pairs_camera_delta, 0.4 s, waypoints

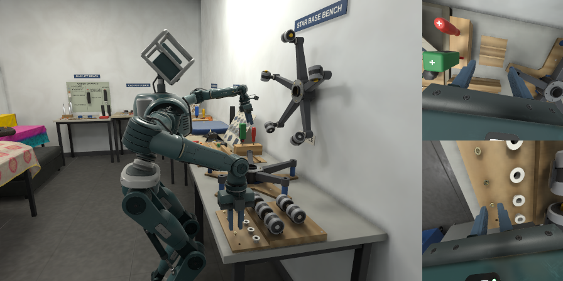R 80 280 820, 1 97 23, 98 -5 19, 21. L 248 -120 1591, 27 93 25, 13 23 -97, 66. Base. Camera 500, 0 -97 -23

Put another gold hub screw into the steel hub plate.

R: position x=+0 y=+16 z=+5 rotation rx=+0.0 ry=+0.0 rz=-0.1 | L: position x=+0 y=+0 z=+0
